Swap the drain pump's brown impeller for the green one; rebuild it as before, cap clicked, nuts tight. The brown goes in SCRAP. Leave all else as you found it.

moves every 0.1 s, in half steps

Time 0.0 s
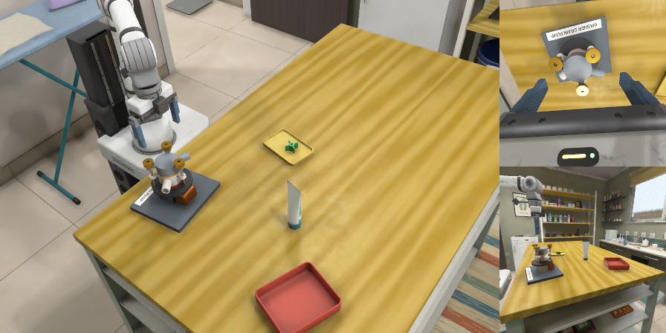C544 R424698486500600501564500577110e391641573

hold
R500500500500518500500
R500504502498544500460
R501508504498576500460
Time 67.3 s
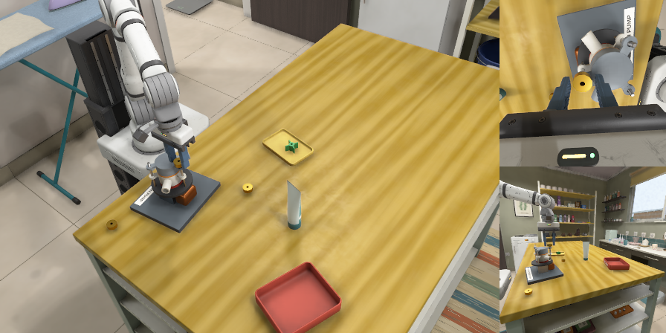C544 R435716476500600500428500570037e397643560

R500500500500632498500
R500500500500630498500
R500498500500630500500
R500500500500630500500
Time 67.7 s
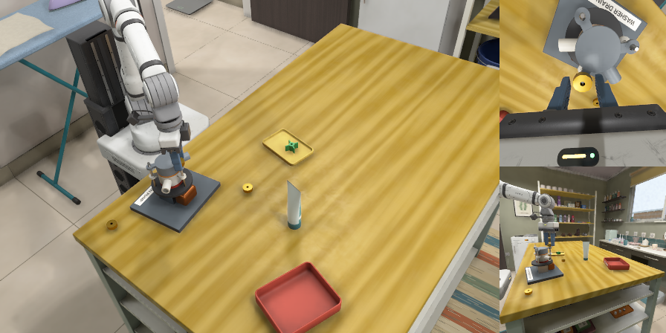C544 R435716476500600500510500600037e397643560

R500500500500632500500
R500500500500632498500
R500498500500630498500
R500500500500630498500
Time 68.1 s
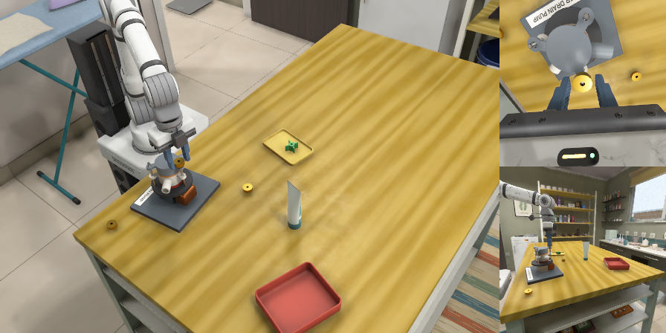C544 R435716476500600500584500554037e397643560

R500500500500630498500
R500500500500630498500
R500500500500630498500
R500498500500630498500
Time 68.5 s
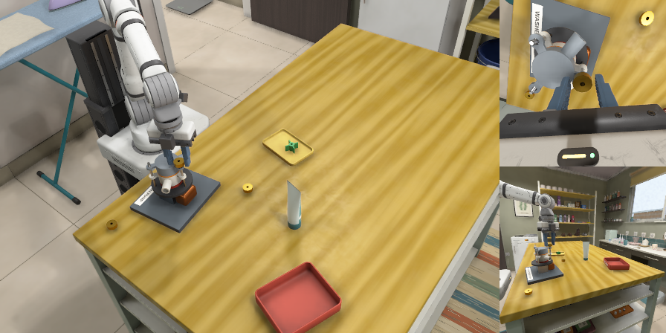C544 R435716476500600500595500468037e397643560

R500500500500632498500
R500500500500632500500
R500500500502630500500
R500498500500630498500
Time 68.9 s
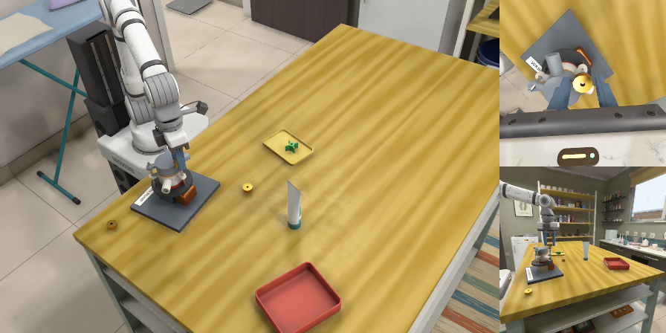C544 R435716476499600500533500406037e397643560

R498500500500630498500
R498500501500630498500
R500500500500630500500
R500500500500622500463
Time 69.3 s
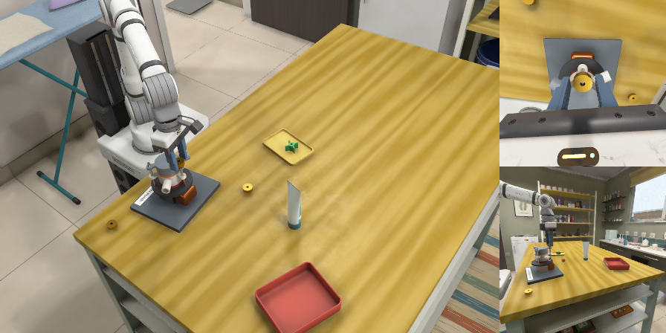C544 R435716476500600500447500415037e397643560

R502500500500582500500
R500500500
hold
hold
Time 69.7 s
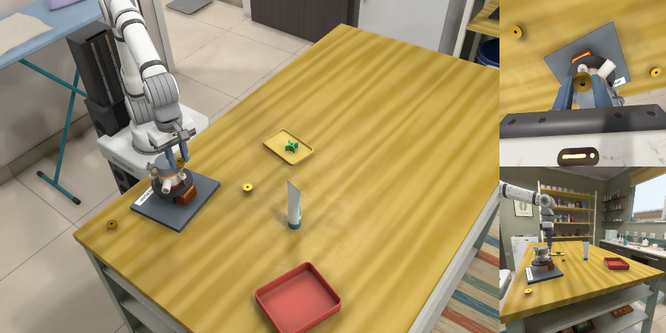C544 R435716476500600500421500439027e397643560

hold
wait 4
R500500500500452500500
R500498500500404500500
R500498500500376500500
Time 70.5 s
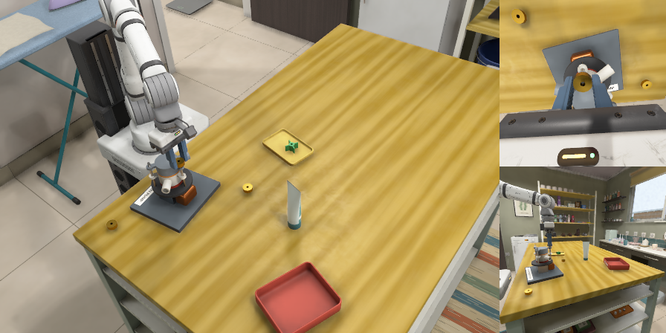C544 R435716476500600500443500418027e397643560

R500498500500372500500
R500498500500370502500
R500498500500370502500
R500498500500370502500
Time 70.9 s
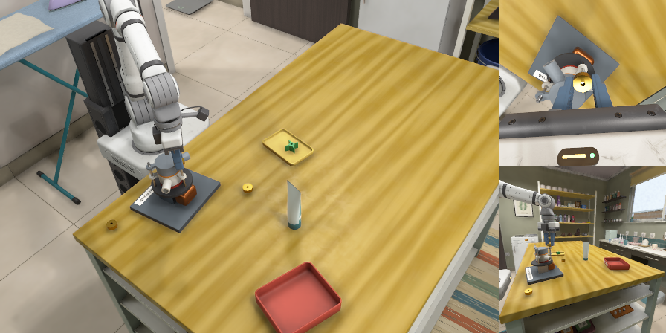C544 R435716476500600500527500404027e397643560

R500498500500368500500
R500498500500368500500
R500498500500370500500
R500498500500370502500
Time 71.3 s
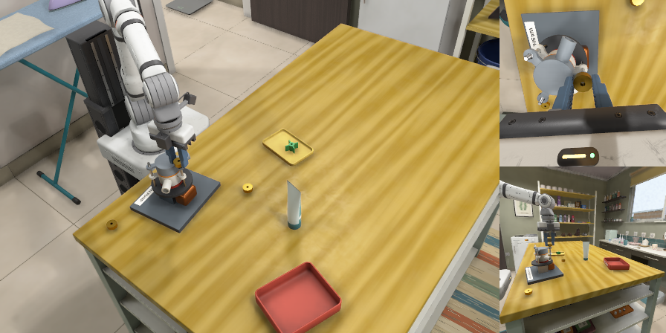C544 R435716476500600500592500462027e397643560

R500498500500370502500
R500498500500368502500
R500498500500368502500
R500498500498370501500
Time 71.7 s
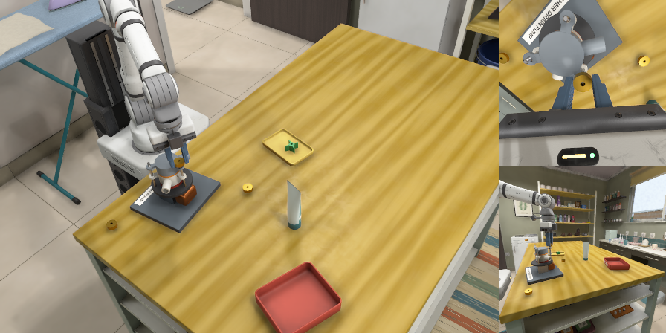C544 R435716476500600500587500549027e397643560

R500498500498370501500
R500500500498370501500
R500500500498368501500
R500500500498370501500
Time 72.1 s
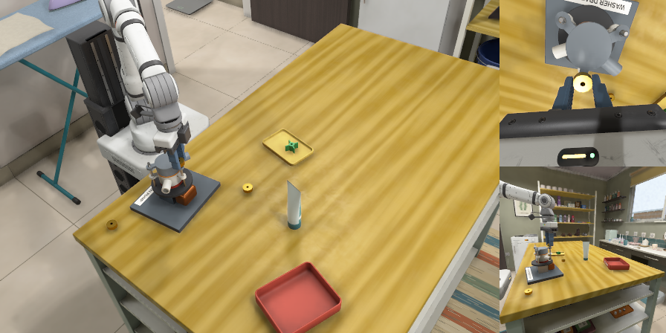C544 R435716476500600501516499599027e397643560

R500500500498370501500
R500500500498370501500
R500500500498368500500
R500500500498368500500
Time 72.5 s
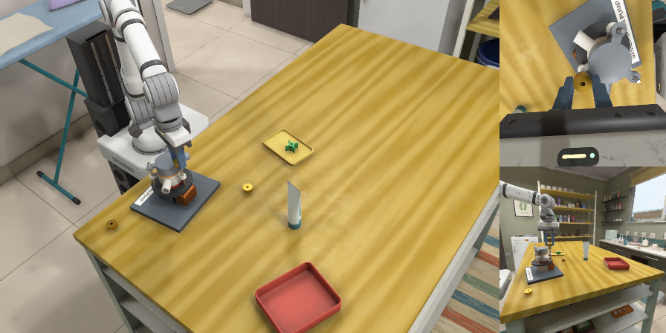C544 R435716476500600500433500574027e397643560

R500500500498370500500
R500500500500370500500
R500500500500378500500
R500500500500418500500
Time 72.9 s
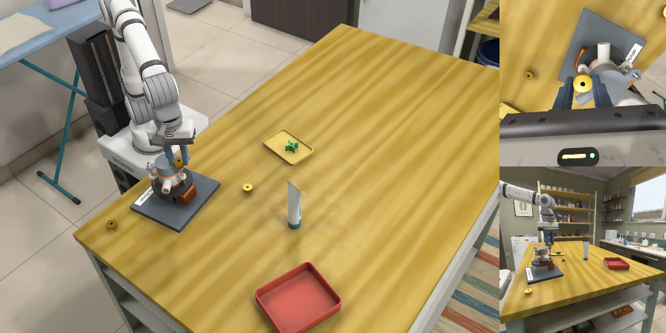C544 R435716476500600500400500495027e397643560

hold
hold
hold
R500500500500500500510
hold
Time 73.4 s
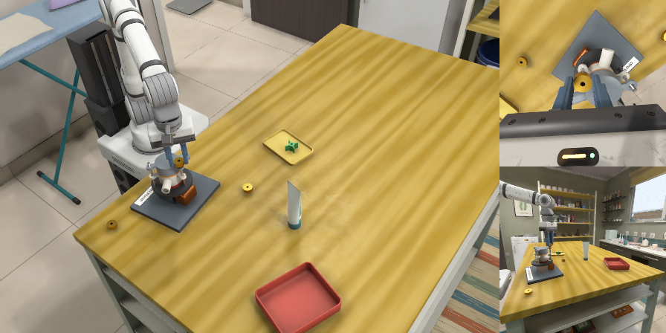C544 R435716476500600500402500480027e397643560

hold
hold
hold
hold
R500500500500520500500
